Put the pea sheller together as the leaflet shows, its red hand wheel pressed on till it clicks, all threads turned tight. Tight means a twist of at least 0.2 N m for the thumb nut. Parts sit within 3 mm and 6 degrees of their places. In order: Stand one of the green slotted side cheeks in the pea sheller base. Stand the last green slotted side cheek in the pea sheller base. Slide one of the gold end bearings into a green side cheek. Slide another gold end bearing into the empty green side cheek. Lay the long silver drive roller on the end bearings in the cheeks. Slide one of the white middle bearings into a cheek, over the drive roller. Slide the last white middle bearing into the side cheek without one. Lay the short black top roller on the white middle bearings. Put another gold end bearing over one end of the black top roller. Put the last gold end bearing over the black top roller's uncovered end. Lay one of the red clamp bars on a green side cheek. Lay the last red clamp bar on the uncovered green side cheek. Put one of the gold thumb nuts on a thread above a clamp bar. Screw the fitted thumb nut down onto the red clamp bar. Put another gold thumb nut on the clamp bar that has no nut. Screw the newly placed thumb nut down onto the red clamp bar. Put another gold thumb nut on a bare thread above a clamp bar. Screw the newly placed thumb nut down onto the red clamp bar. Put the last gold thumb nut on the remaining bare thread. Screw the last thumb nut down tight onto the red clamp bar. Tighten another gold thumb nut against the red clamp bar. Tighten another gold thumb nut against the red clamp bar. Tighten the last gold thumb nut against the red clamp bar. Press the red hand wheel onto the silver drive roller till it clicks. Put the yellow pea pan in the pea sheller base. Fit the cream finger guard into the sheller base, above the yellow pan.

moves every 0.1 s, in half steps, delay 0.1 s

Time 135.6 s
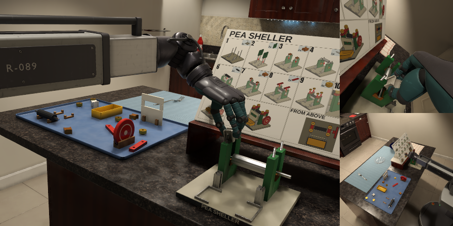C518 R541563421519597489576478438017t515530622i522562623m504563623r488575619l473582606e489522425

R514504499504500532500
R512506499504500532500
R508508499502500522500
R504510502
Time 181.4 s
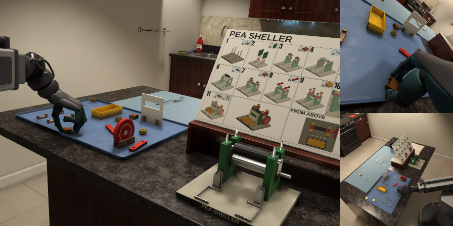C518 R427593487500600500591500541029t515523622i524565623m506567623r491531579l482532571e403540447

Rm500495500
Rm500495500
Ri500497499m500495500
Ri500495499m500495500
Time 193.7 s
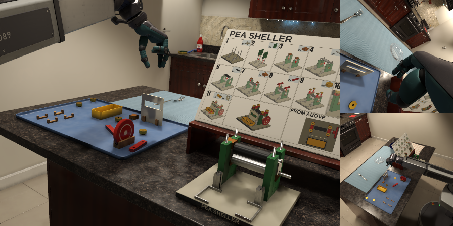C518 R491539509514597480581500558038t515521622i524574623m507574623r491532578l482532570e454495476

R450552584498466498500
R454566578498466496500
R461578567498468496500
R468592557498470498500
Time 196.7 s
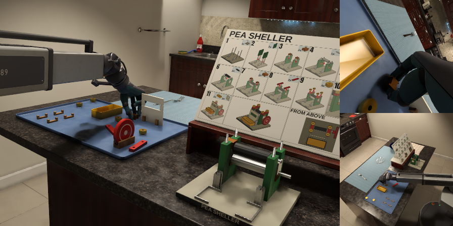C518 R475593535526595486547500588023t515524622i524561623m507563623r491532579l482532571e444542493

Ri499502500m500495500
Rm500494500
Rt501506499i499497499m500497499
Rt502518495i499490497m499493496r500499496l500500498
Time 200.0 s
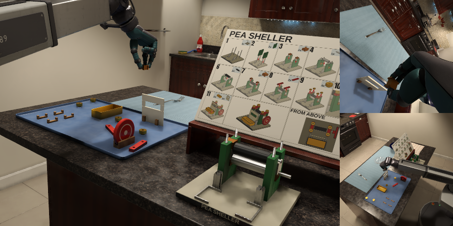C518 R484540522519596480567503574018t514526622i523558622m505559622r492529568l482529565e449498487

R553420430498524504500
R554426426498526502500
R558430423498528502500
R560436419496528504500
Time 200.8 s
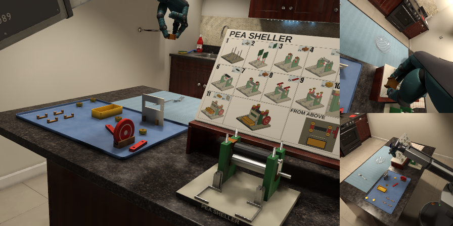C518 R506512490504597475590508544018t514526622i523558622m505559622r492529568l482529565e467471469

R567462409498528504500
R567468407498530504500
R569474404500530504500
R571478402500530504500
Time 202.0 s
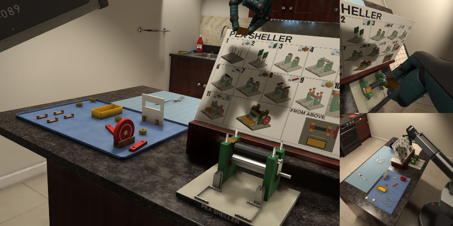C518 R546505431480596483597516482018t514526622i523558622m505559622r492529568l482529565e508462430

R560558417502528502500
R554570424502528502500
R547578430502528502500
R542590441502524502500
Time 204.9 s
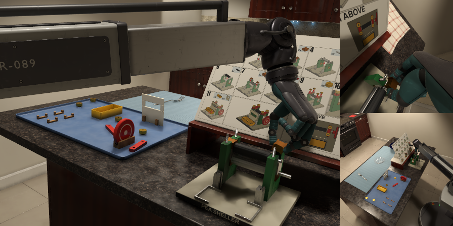C518 R566563403474597502577522439018t514526622i523558622m505559622r492529568l482529565e532511406

hold
R502504502
R500504502
R498504500
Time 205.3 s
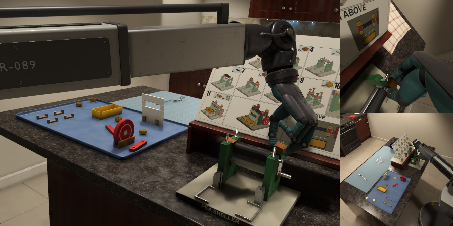C518 R566564403474597502577522439018t514526622i523558622m505559622r492529568l482529565e532512406

R496504498
R496502500
R494502500498500498500
R494500504488500495500
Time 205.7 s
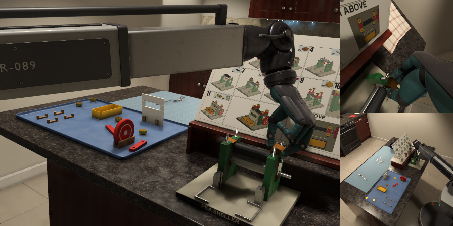C518 R565565403475597502577522439018t514526622i523558622m505559622r492529568l482529565e532513406

R495502508477500490500
R497504510471500488500
R497506510471500488500
R499504508481500493500
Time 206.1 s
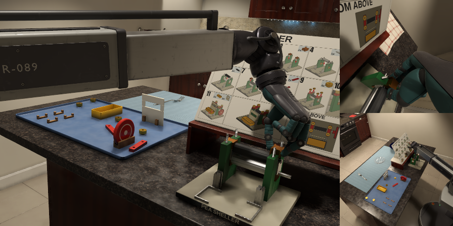C518 R565566403481597487578506437018t514526622i523558622m505559622r492529568l482529565e528516412

R502504504
R502504502498500500500
hold
hold
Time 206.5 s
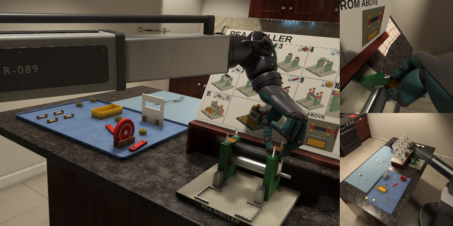C518 R565566404483597481578501437018t514526622i523558622m505559622r492529568l482529565e527518416

Rt502516495i499493498m500493497
Rt501505499i500498499m500498499l501500500
Rt500499500i500501500m500501500l500500499
Rl501500500
Rt500499500l501500500
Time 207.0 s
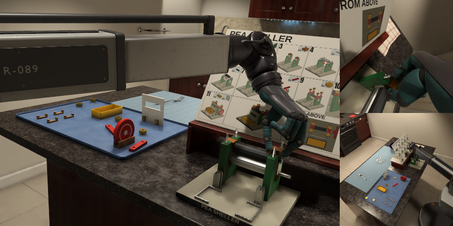C518 R565566404483597481578501437020t514525622i524559622m506560623r492529568l481529565e527518416

Rt500499500i499500500m500501500
Rt500497500i500502501m500503500
Rt501494500i500509501m500509500r500501503l500501502
Rt501492500i500513501m500511500r500501506l501502504
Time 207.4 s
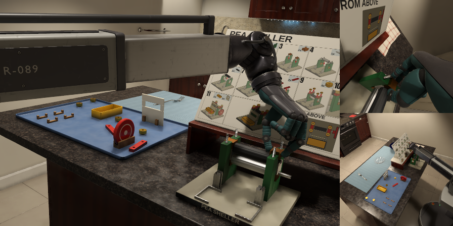C518 R565566404483597481578501437023t514524622i523561622m506562623r492529569l481529565e527518416

Rt502493500i500510500r499501506l501502504
Rr499501506l501502504
R502502500r499501503l501501502
Rm501500500r500501502l501501501
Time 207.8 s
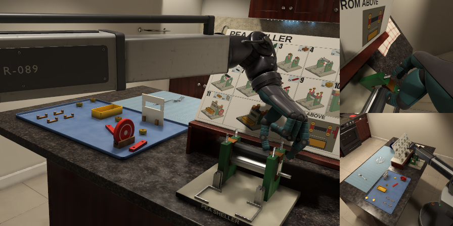C518 R565566404483597481578501437041t515517621i523572623m506573623r491530575l481531569e527518416

Rt501499501r500501501l501501501
Rt501500501
R500502500t500501501
hold
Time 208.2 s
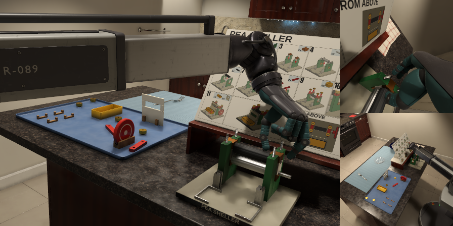C518 R565566404483597481578501437042t516516622i523573623m507573623r491531578l482532571e527518416

Rt499501500
Rt499499500i500502500m500503500
R500490500500498500500t499495500i500506500m500506500
R500470502500494500500t499490500i500509500m500509500
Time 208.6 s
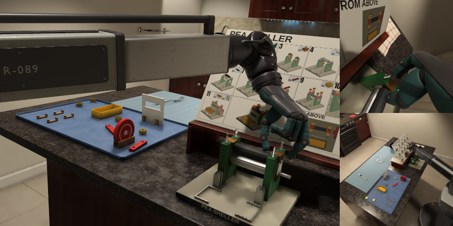C518 R565566404483597481578501437041t516517622i523573623m507573623r491532578l482532571e527518416

R495456508500484500500t500489500i500510500m500510500
R486452521502472502500t500489500i500511500m500511500
R474460532504464504500t500490500i500511499m500511500
R469472541504462506500t500490500i500510499m500511500
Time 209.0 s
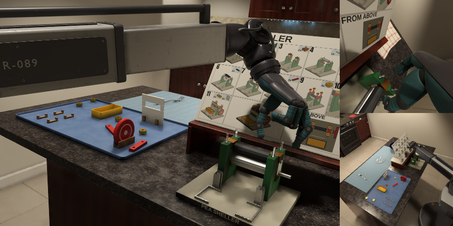C518 R563559406485597480584502446065t515506622i523585623m507585623r491532578l482532571e524512416

R464482547504462506500t500489500i500510498m500511500
R460488553505464508500t500491500i500508498m500510500
R454492554505464508500t500495500
R450496556505462508500t500500499
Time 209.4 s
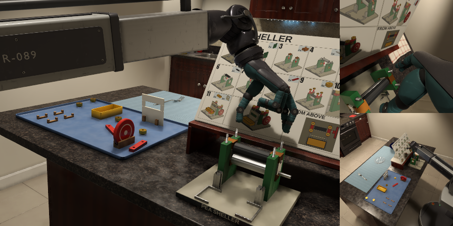C518 R556554415486597479595507471091t515493623i523598621m507599623r491532578l482532571e514507418

R446500556507462508500
R444502558509464507500t500502500
R440506559509464507500t500501500
R436510559509464507500
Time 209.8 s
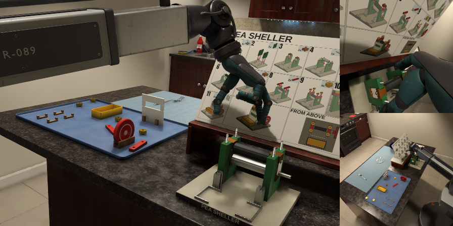C518 R545554427487597479599513498093t515493622i523600620m507602623r491532578l482532571e503505421

R434512557508464505500
R432514557510462505500
R430516554510464505500
R428520552512464505500
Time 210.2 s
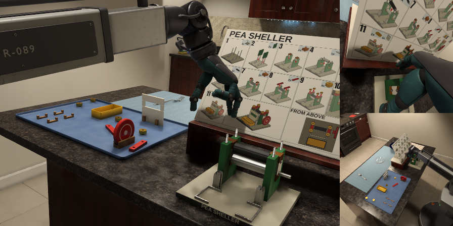C518 R531556439489598481596515525093t515494622i523600620m507602623r491532578l482532571e491507423

R428522552512464503500
R426524550512464503500
R427528546514464503500
R427530544514462503500
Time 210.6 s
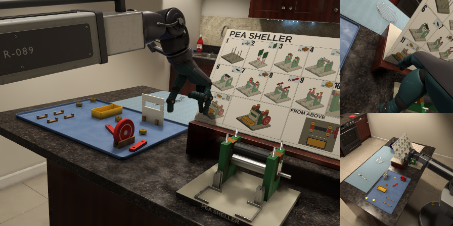C518 R515560450492599486585514550093t515494622i523600620m507602623r491532578l482532571e480510423

R429534540514464501500
R429538536514464501500
R432542533514464501500
R436548531514464501500
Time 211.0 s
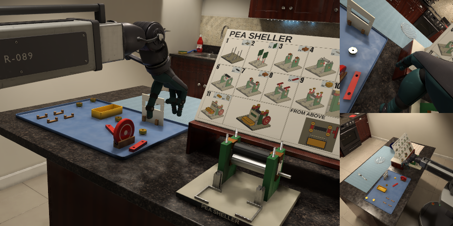C518 R500567459494600493569509572093t515494622i523600620m507602623r491532578l482532571e469517422

R442556527514464501500
R449564520512464503500
R463564515510468503500
R479556508506476504500
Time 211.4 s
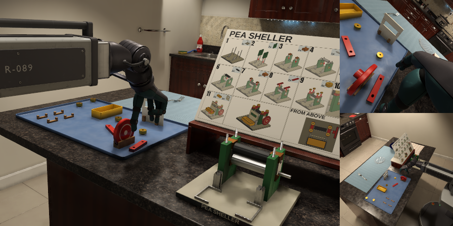C518 R487578465495600501547502588093t515494622i523600620m507602623r491532578l482532571e463528420

R492538503502486502500
R500518500
hold
hold
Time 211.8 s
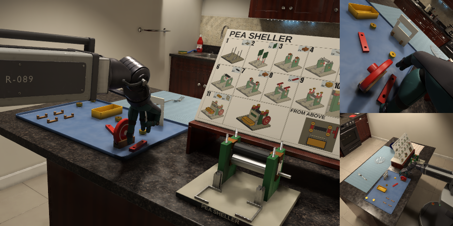C518 R484586466494600502536500593093t515494622i523600620m507602623r491532578l482532571e464535419

R502518500500500502500
R500536500500498502500
R500540500
R500532500
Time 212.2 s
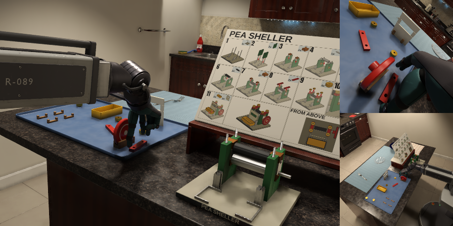C518 R484590466493600502536500593093t515494622i523600620m507602623r491532578l482532571e464538419

R500520500
hold
R502504500498500500500
Rm500499500
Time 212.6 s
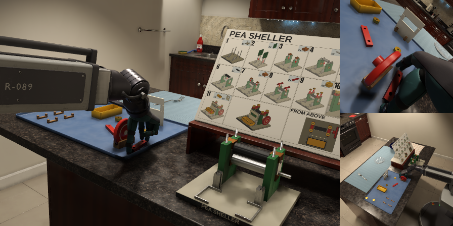C518 R483594466493600503536500593093t515494622i523600620m507602623r491532578l482532571e464541419

hold
Rt500502500i500499500m499498500
Rt500506500i500495501m500495500
Rt500509500i500492502m500491500
Rt500512500m500487500
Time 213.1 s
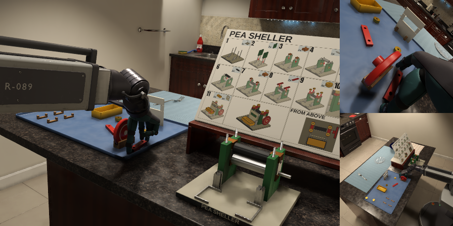C518 R483594466494600502535500593091t515494622i523598621m507603622r491532578l482532571e464541420

Rt500505500i500494501m500493500
Rt500505500i500496501m499493501
Rt500505501m499493501
Rt500505500
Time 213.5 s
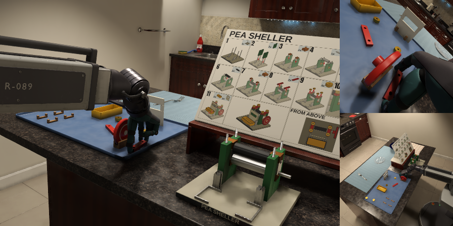C518 R483594466494600502536501593078t515500622i523590623m507596622r491532578l482532571e464541420

R502506500m500494500
Rt500505500
Rt500505500
Rm500497500
Rt501513500i500495500m499493500r500499497l501500498
Rt501521499i500491501m499488500r500499496l502499496
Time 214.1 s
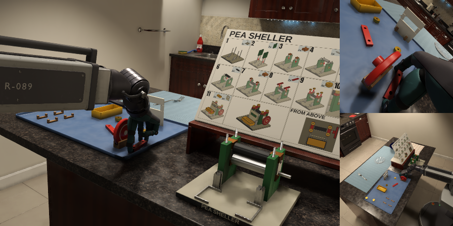C518 R483594466494600502536501593075t515502622i523589623m507595622r491532578l482532571e464541420

Rt501523499i500491501m499486500r500499496
Rt501523499i500493501m500484500r500499496l502500496
Rr500499496l502500496
Rt501521498r500499496l501500496
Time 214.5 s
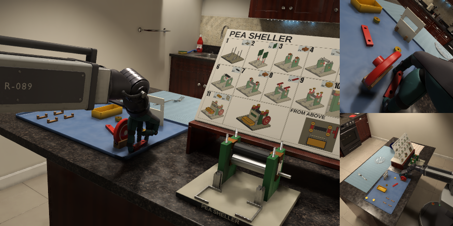C518 R483594466494600501535501594067t515505622i523579624m506595622r492530573l483531566e464541420

Rm500483499r500499496l501499496
Rr500499496l501499501
Rm500490500l501499501
hold
Rm500489500l501500502
hold
Ri499500500
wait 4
R504486502
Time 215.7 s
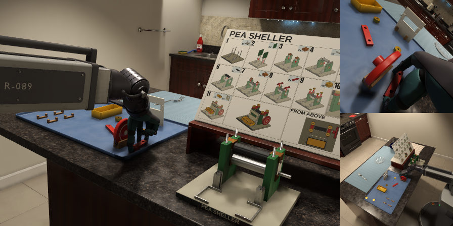C518 R483594466493600501535501594066t515506622i523578624m507596622r492529570l483529562e464541420

R508466499
R527448482502504500500
R549440462502508500500
R566442447500508500500
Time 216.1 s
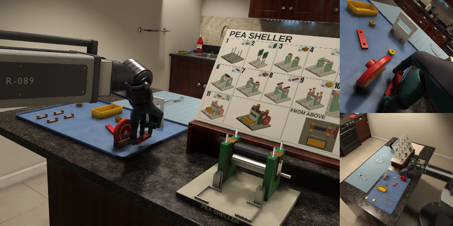C518 R487586464494600502537500593065t516509622i523579624m506598622r492529570l483529562e465536419

R574446440500506500500
R577450438500506500500
R579452438500508500500
R578454440498508498500
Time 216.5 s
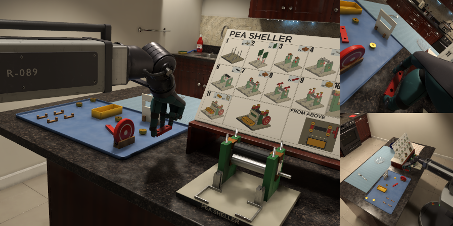C518 R502575452494600503542500591065t516509622i523579624m506598622r492529570l483529563e475526409

R579456438498506498500
R579458438498506500500
R581458438500506500500
R579460438500508498500
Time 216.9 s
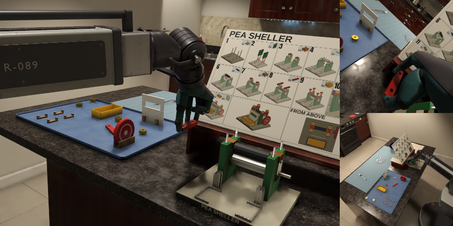C518 R518565439494600503546500589065t516509622i523579624m506598622r492529570l483529563e488519400

R579464436498508498500
R579468436498508500500
R576474440500508500500
R557492455500506498500
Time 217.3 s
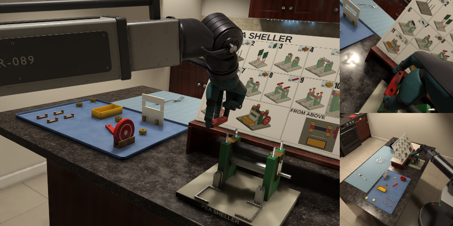C518 R534558425495600503551500586065t516509622i523579624m506598622r492529570l483529563e501512390

R536508473500506498500
R517510489
hold
hold
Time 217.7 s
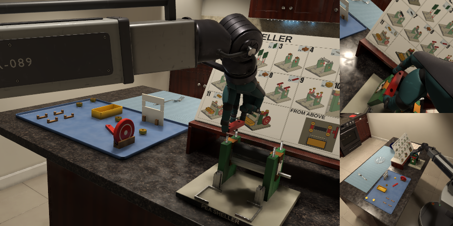C518 R541558420495600504554499584065t516509622i523579624m506598622r492529570l483529563e508512385

hold
R498502500498496498500
R496504498496492496500
R496506500
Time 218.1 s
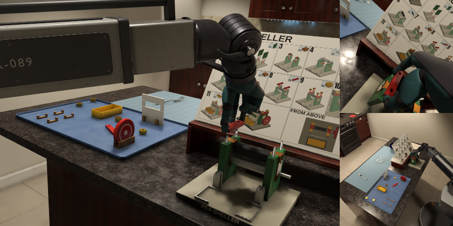C518 R540558420496600503552500585065t516509622i523579624m506598622r492529570l483529563e508512385

R500508500
R502506500
R502504500
R500506502
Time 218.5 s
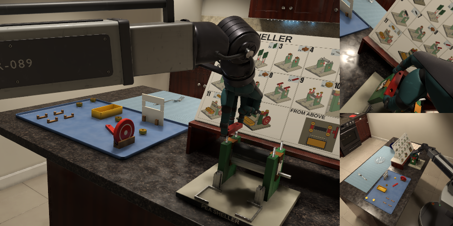C518 R540560420497600502551500586065t516509622i523579624m506598622r492529570l483529563e507513385

R500510502
R502510500
R502508500
hold
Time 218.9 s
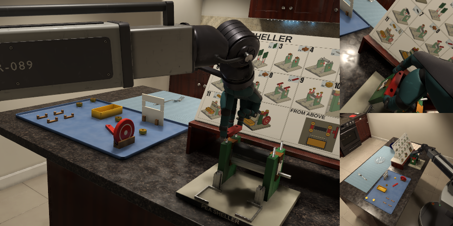C518 R540561420497600502551500586065t516509622i523579624m506598622r492529570l483529563e507514385

hold
hold
R502508500
R502516500
R500518500
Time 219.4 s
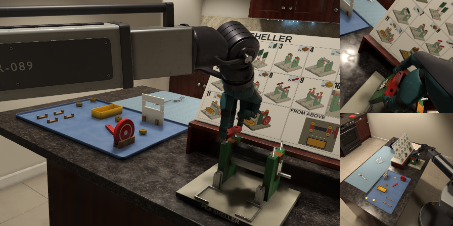C518 R540562420497600502551500586065t516509622i523579624m506598622r492529570l483529563e507515385

R500516500
R500510500
hold
hold
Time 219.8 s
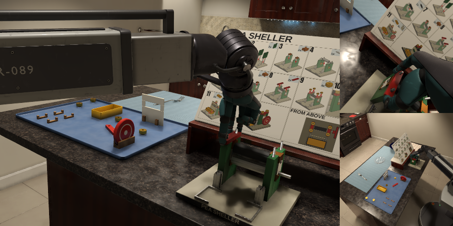C518 R540565420497600502551500586065t516509622i523579624m506598622r492529570l483529563e507518385

R502502502t500513499m500489500l500500501
Rt500504500m500496500r500500499
Rt500499500i500501500m500501500r500500501l501500500
R502500500r500500501l501500500
Rt500499500i500502500m500501500r500500499
Rt500499500r500500499
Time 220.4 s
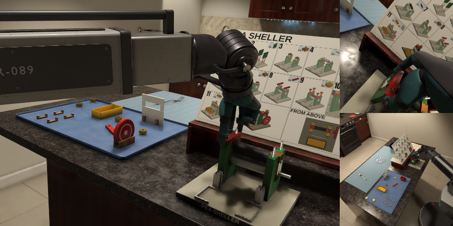C518 R540566420497600502551500586068t516507622i523579624m506600622r492529570l483529563e507518385

Rt500497500i500504500m500503500
Rt500492500i500510499m500506500r500501502l500501502
Rt500488500i500515498m500505501r499501503
Ri501514498m500502501l500502505
Ri501509498r499501503
